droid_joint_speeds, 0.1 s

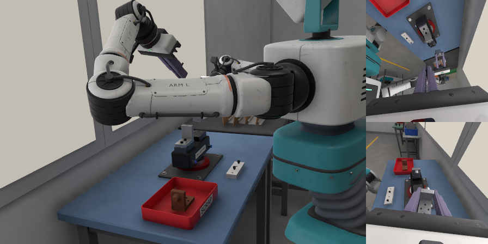R joints 73 26 -58 58 -64 84 -71, 572 -48 1038, -12 80 -58, 99 14 -2, 40. L joints 91 60 -59 105 -57 77 147, 443 131 1212, 14 -73 -67, 99 12 8, 4. Torso joints 392. Base. Camera -344 812 1355, 73 -63 -27, -66 -75 -6

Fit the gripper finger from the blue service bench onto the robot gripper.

[0.06, -0.44, -0.08, -0.05, 0.04, 0.23, -0.18, 0.77, 0.01, -0.01, 0.00, 0.00, 0.00, 0.00, 0.01, 1.00, 0.000, 0.000, 0.000, 0.00]
